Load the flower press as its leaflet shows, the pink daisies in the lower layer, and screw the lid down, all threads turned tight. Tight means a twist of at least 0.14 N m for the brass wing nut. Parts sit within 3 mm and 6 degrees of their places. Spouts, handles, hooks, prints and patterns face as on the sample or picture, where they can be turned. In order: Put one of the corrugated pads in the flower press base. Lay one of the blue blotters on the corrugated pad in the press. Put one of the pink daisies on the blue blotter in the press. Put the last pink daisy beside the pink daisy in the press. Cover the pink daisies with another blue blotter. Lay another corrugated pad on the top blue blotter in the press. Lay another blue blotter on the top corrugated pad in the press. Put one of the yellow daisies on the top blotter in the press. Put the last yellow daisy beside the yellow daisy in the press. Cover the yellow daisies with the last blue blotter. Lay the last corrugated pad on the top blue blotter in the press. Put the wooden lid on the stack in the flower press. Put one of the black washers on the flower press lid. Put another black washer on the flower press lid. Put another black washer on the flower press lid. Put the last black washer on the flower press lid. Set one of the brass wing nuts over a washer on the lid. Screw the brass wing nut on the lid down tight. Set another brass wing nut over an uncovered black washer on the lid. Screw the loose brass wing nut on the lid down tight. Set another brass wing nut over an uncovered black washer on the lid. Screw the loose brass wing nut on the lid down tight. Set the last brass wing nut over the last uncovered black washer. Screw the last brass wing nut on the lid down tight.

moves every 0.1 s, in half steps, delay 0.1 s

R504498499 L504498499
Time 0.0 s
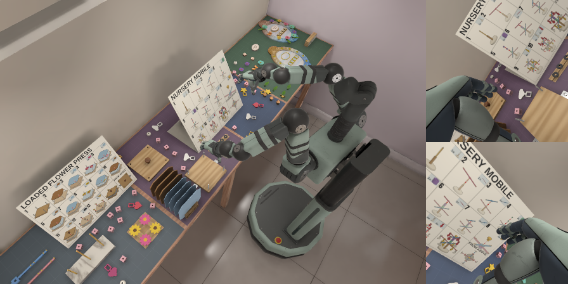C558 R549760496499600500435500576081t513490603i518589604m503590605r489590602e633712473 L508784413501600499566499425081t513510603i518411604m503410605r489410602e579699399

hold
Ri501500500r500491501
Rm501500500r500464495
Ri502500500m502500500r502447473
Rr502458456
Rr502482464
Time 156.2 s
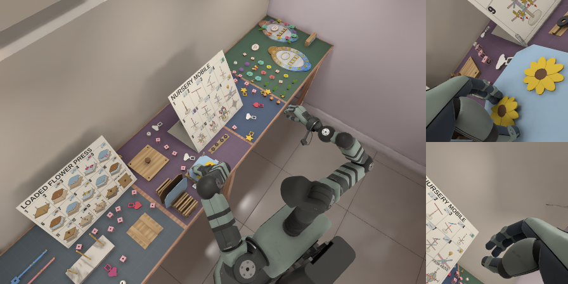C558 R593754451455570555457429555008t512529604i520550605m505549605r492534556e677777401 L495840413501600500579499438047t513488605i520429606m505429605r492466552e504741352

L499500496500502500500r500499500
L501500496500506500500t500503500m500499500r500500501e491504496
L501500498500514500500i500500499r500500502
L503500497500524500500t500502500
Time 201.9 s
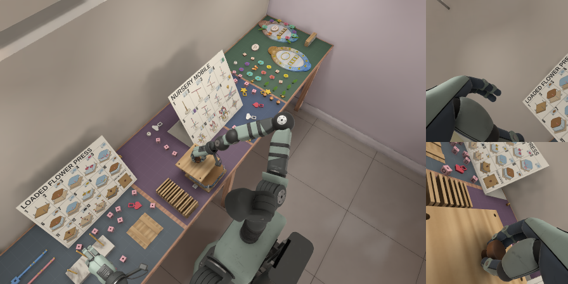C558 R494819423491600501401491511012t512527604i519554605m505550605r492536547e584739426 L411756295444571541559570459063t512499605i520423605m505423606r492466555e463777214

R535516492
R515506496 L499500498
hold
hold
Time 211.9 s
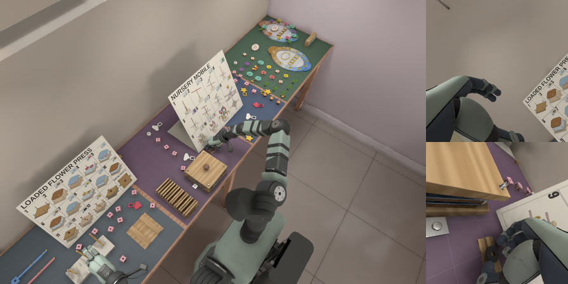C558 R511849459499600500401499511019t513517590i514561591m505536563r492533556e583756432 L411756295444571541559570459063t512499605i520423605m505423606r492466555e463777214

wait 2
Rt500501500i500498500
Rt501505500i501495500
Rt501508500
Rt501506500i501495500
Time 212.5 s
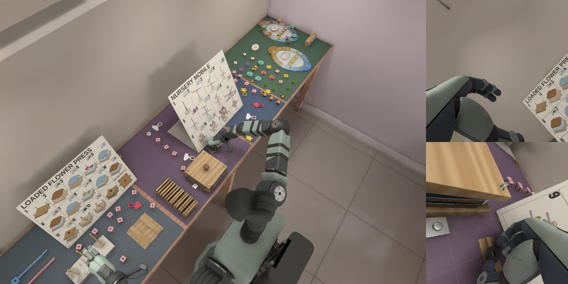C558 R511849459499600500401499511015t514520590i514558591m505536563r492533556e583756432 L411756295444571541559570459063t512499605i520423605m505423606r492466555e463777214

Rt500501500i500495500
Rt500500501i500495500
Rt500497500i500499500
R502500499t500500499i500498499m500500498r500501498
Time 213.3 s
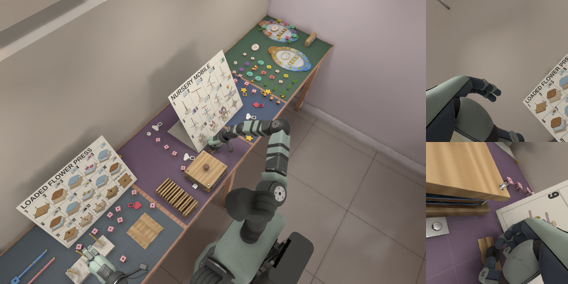C558 R511849459499600500401499511009t515523590i515553591m505537560r492534553e583756432 L411756295444571541559570459063t512499605i520423605m505423606r492466555e463777214

R501472498t500504498i501495498m500500497r500500498
R502474499i501494498r500500498
R500482500m500500497r500500498e508498498
R500490500
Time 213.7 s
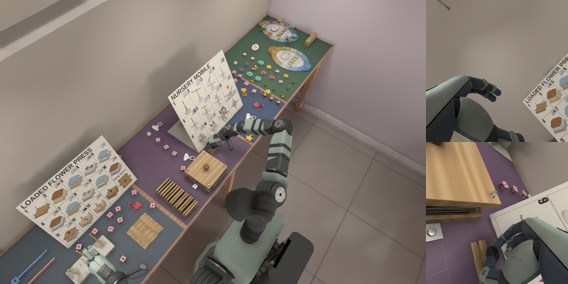C558 R511844459499600500401499511008t515524590i515553592m505537556r492534551e585754431 L411756295444571541559570459063t512499605i520423605m505423606r492466555e463777214

R502496499m500500498r500501498
hold
Rt500504499m500501498r500501498
R499496496
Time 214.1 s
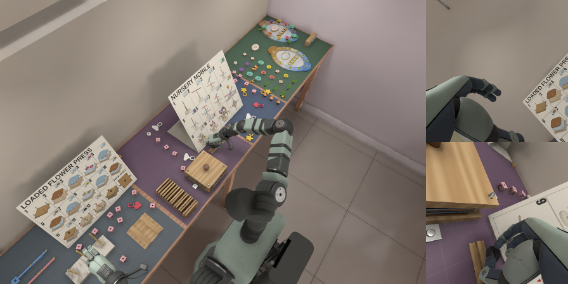C558 R511843459499600500401499511008t515524590i515553592m505537554r492535549e586754431 L411756295444571541559570459063t512499605i520423605m505423606r492466555e463777214

R493484490
R485470477
R472450460r500501499
R459438445
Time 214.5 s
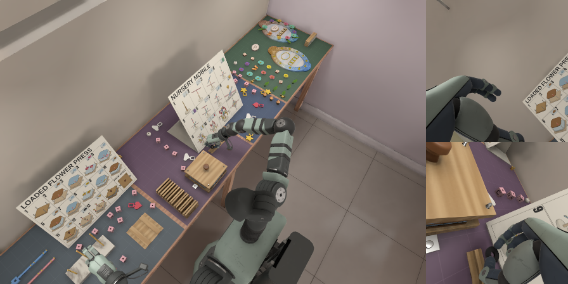C558 R509839456499600500401499511009t515523591i515552592m505538553r492535547e586753430 L411756295444571541559570459063t512499605i520423605m505423606r492466555e463777214

R450442435
R448458430
R442476423
R439494420
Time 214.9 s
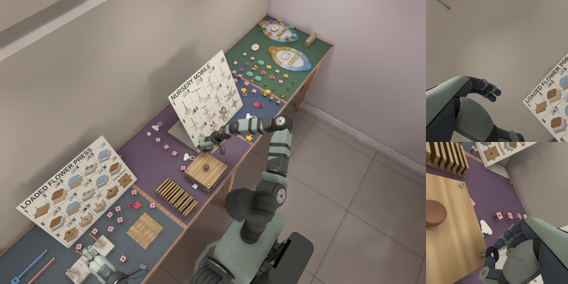C558 R498828442499600500401499511009t515523591i515552592m505538553r492536547e583745429 L411756294444571541559570460063t512499605i520423605m505423606r492466555e463777214

R436506415e425484501
R433514413e416490499
R439514420
R448510430
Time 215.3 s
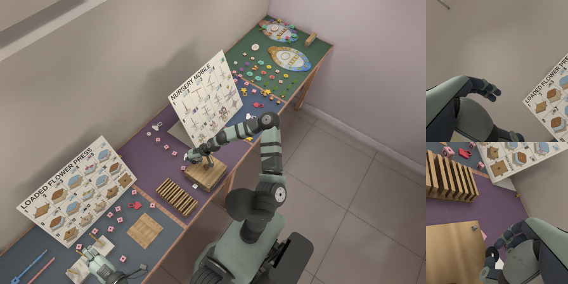C558 R484830424499600500401499511009t515523591i515552592m505538553r492536547e567741428 L410756295444572541559570459063t512499605i520423605m505423606r492466555e463777214

R471504456
hold
R502498501
hold
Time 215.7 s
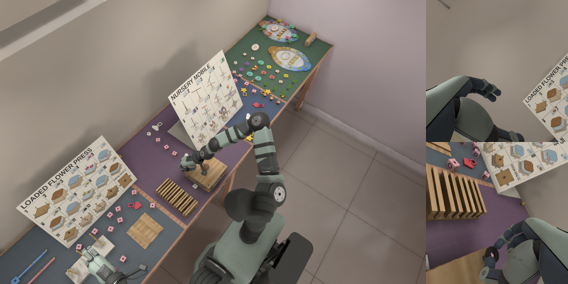C558 R478831417499600500401499511009t515523591i515552592m505538553r492536547e557739427 L410756294444571541559570460063t512499605i520423605m505423606r492466555e463777214

hold
hold
hold
R502500501
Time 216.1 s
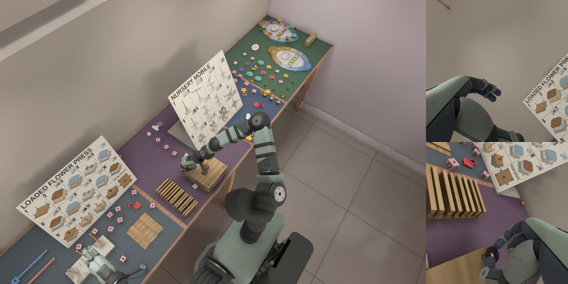C558 R478831417499600499401499511009t515523591i515552592m505538553r492536547e557739427 L410756294444571541559570460063t512499605i520423605m505423606r492466555e463777214

hold
R502498501
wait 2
R502500499
R502502499
R502506501
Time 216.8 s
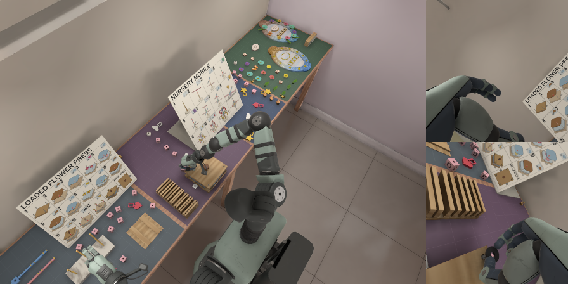C558 R478831417499600499401499511009t515523591i515552592m505538553r492536547e557739427 L410756294444571541559570460063t512499605i520423605m505423606r492466555e463777214

R502508501
R502508499
R502508499
R502508499
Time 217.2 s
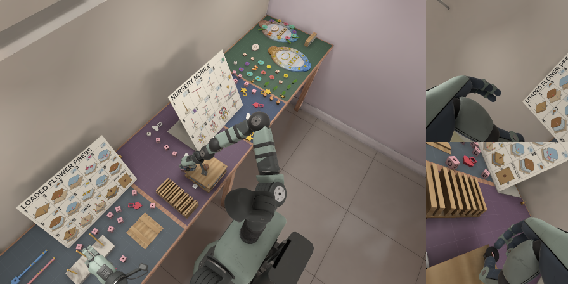C558 R478833417499600500401499511009t515523591i515552592m505538553r492536547e556740427 L410756294444571541559570459063t512499605i520423605m505423606r492466555e463777214

R502510499
R502510499
R502508499
R502504499
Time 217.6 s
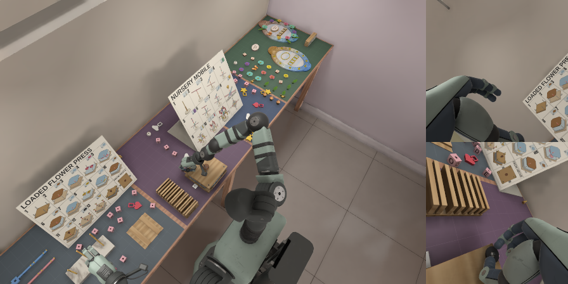C558 R478835417499600500401499511009t515523591i515552592m505538553r492536547e555741428 L410756294444571541559570459063t512499605i520423605m505423606r492466555e463777214

hold
hold
hold
hold
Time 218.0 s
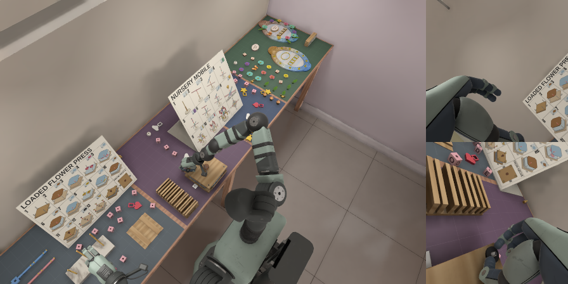C558 R478836417499600500401499511009t515523591i515552592m505538553r492536547e555742428 L410756294444571541559570459063t512499605i520423605m505423606r492466555e463777214

Rt500502499i501497499
Rt501500500i500499500
Rt500499500i500501500
hold
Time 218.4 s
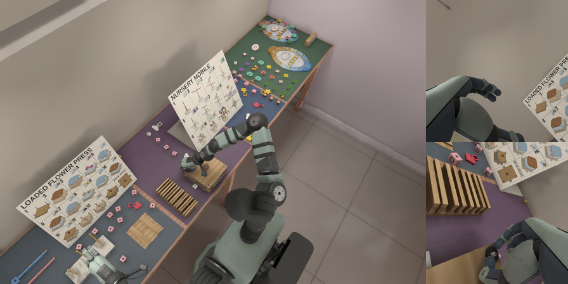C558 R478836417499600500401499511009t515523591i515552592m505538553r492536547e555742428 L410756294444571541559570460063t512499605i520423605m505423606r492466555e463777214

Rt500498500i500502500
Rt499496500i499506500m500499504r500499504
Rt499493500i499509499m500498506r500498505
Rt499495500m500499507r500498506
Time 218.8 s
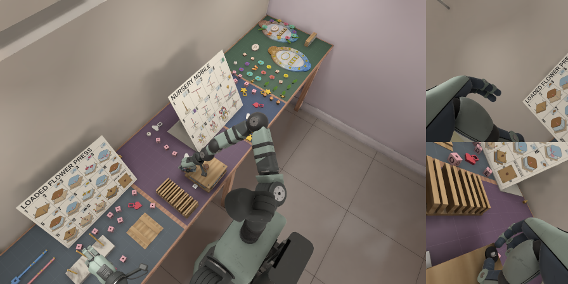C558 R478836417499600500401499511014t514520591i514556592m505537555r492535549e555742428 L410756294444571541559570459063t512499605i520423605m505423606r492466555e463777214

Rt499498500m500500505r500499505
Rt500500499m500501503
R502496499m500501502r500500502
R502490499
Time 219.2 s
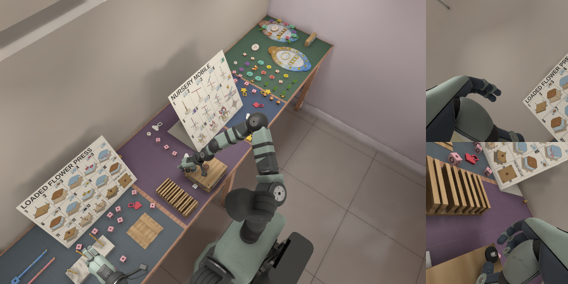C558 R478836417499600500401499511020t514517591i514562591m505536561r492534554e555742428 L410756294444571541559570459063t512499605i520423605m505423606r492466555e463777214

R502478499m500500501
R502468501
R502466501
R502474499
